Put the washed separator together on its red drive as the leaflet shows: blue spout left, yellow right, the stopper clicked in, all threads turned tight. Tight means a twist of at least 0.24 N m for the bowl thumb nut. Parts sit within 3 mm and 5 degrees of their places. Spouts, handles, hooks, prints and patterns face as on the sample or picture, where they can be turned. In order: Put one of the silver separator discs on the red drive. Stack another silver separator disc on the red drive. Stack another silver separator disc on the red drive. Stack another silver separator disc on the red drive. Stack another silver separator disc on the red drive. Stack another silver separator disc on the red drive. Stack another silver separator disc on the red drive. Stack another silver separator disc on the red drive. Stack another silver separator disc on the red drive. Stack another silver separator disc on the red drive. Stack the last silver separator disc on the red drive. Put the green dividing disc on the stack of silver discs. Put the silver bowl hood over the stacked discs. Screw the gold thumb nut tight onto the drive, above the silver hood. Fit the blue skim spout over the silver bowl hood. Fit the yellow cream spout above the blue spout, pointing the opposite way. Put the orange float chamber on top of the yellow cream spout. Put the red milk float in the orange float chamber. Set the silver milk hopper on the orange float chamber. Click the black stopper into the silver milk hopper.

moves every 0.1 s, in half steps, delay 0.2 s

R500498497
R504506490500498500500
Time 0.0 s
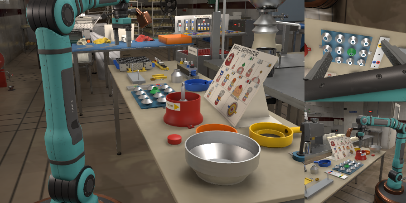C517 R464548626500600500444500583110

R515522479500494500500
R531546460500488500500
R545568443500480500460
R555584430500476500460
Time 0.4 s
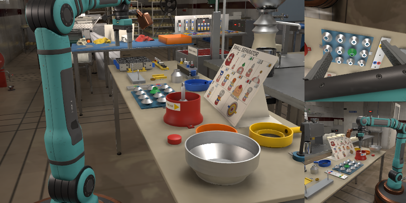C517 R467552624500600500441500581110

R559592423501474499472
R562596423501474499500
R560596422501474499500
R560596425500474500500
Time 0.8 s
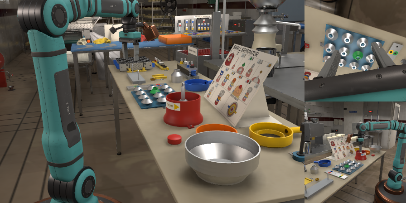C517 R477568611500600500429500571069

R560594425500474500500
R556600429500476500500
R549608439500480497500
R532602456500486497500
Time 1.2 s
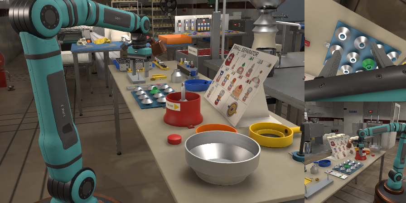C517 R487585598499600500419499559067

R518584476
R506554489
R501526496
hold
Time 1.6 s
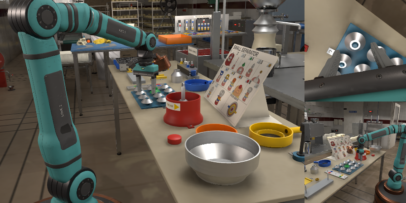C517 R492601593500600500416500554067

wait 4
R499496499
R499494499
hold
hold
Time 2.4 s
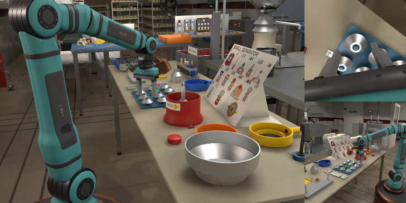C517 R492602593500600500416500554067

hold
R499514499500498500500
R499532499
R499544499
R500542500
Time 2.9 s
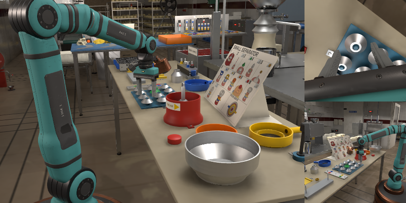C517 R492603593500600500415500553067

R499528499
hold
R499502499
hold
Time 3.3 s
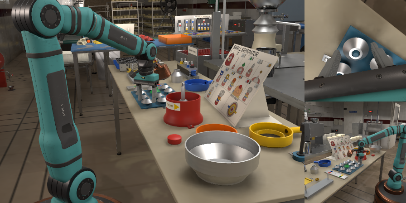C517 R492610593500600500415500553067

R499498499500500500487
hold
hold
hold
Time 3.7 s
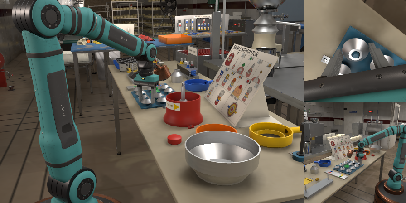C517 R492610593500600500415500553057

R499488499
R499470499500500500495
R506442491
R515416479
R531404457
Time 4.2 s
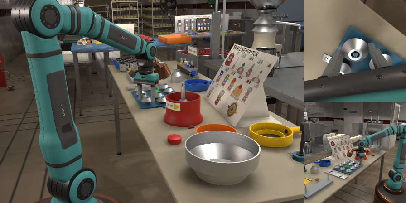C517 R492606593500600500415500553057

R548410437
R559420423500500500500
R564426415
R566426413
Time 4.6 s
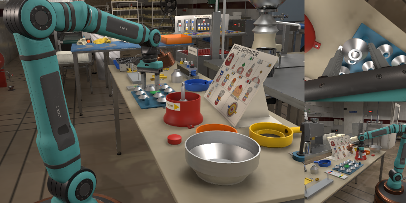C517 R499590584500600500415499553057

R567426412
R569432410
R571440408
R574456405
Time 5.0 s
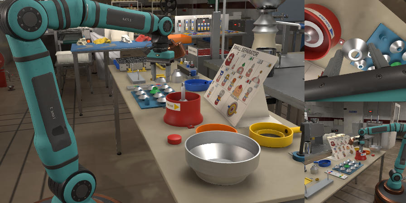C517 R511578569500600501415499553057

R576476400
R569496410
R555508427
R535510453
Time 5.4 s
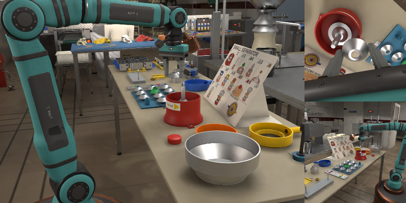C517 R524572552499600501415499553057

hold
R504502490
hold
hold
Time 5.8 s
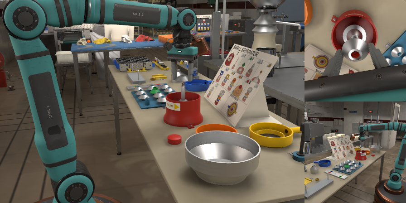C517 R529574546500600500415500553057

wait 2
R500510500
R503524500
R503548500
R501568501
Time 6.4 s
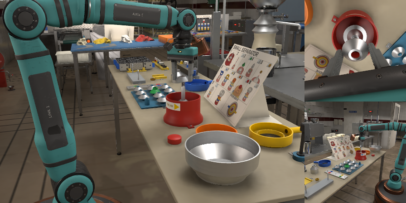C517 R529575546500600500415500553057

R500584500
R499588499
R499572499
R497550500
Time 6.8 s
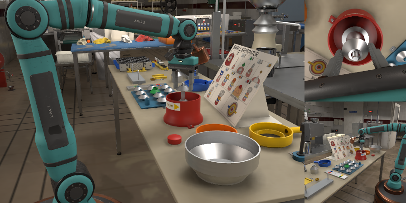C517 R530588546500600500415500553057

R497524500
R497508500500500500510
R499500499
hold
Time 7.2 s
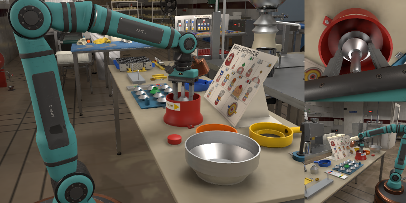C517 R530596546500600500415500553057

hold
hold
hold
R499478499
R499454499
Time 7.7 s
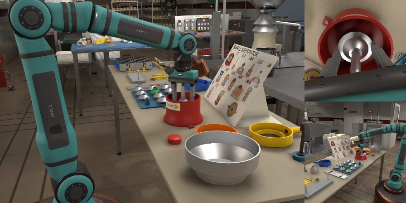C517 R530596546500600500415500553067

R497420500
R496396504
R489390526
R481400551
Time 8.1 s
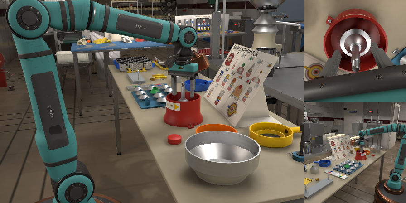C517 R530585546500600500415500553067

R468434584
R458466605
R454490618
R453498622
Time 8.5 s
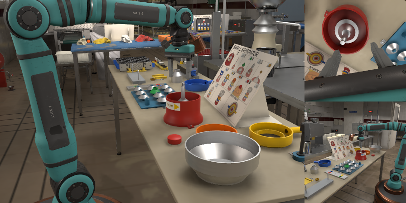C517 R525572559500600500415500553067

R453498622
R451500623
R453512619
R456528613
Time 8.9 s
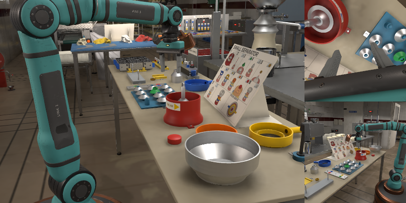C517 R517572580500600499415500553067

R467562585
R478594551
R489618523
R496622507
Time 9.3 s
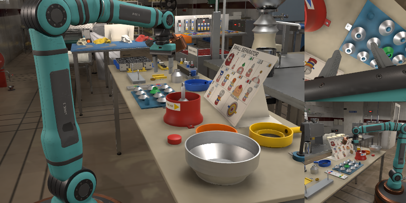C517 R511581596500600499415500553067

R497602500
R500574497
R500542497
hold
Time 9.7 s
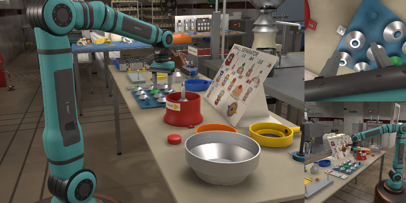C517 R510600598500600500415500553067

hold
hold
hold
R499514499
R499530499
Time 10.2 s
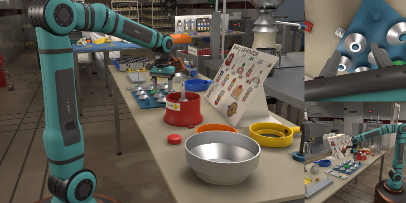C517 R511602597500600500415500553067

R499542499
R499540499501502499500
R497528497
hold
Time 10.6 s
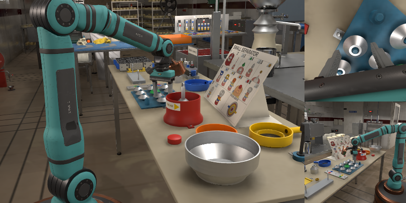C517 R511608597500600500415500553067

hold
hold
R500498500500500500487
hold
hold
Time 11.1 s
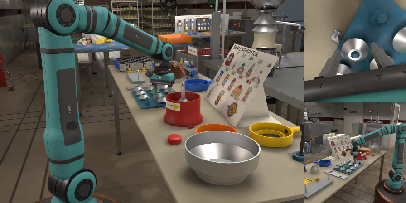C517 R510610597500600500416500554067

hold
R499488499
R499472499500500500495
R500446492
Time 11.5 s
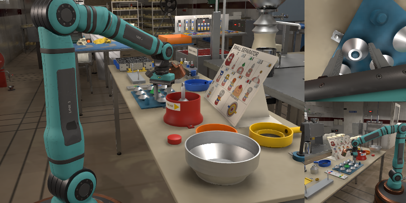C517 R510610598500600500416500554057

R506418480
R514404457
R524408436
R531418418
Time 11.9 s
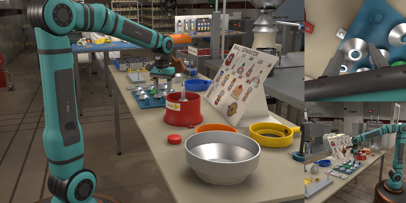C517 R511598595500600500416500554057

R533422409
R535424405
R533424404
R535430402
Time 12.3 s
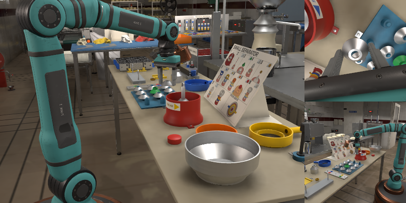C517 R517584580500600501416499554057

R536440398
R539458392
R540476388
R536494398
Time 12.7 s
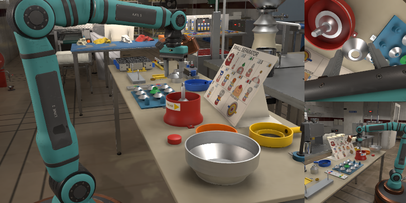C517 R524574562500600501416499554057

R528506421
R518510450
R508506474
hold
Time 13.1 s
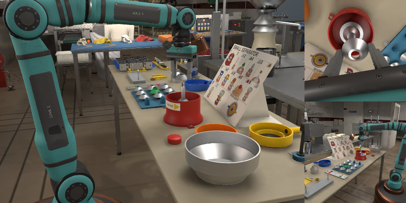C517 R529574548500600501416500554057

hold
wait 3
R497514500
R497532500
R499558501
